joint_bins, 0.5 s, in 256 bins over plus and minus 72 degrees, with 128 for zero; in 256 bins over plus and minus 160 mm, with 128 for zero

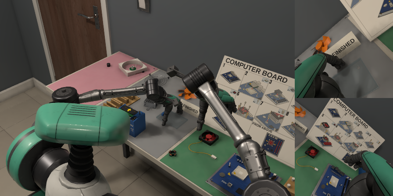R joints 141 43 -86 106 -89 93 -117, 501 -103 279, -1 0 -100, 100 0 -1, 96, tips 15 -12 123, 21 106 124, 4 106 125, -13 107 122, -28 104 102. L joints 98 46 -83 88 58 -67 49, 675 203 15, 1 0 -100, -100 -4 -1, 94, tips 15 8 124, 24 -101 126, 6 -101 126, -10 -40 66, -22 -39 59. Torso joints 150. Base. Camera -165 -515 901, 57 59 -58, 70 -71 -3

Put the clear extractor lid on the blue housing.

128 128 128 128 128 128 128 255 128 128 128 128 128 128 128 128 128 128 128 128 128 128 128 128 128 128 128 128 128 128 223 128 124 128 128 132 128 128 132 128 128 128 128 128 128 128 128 128 128 128
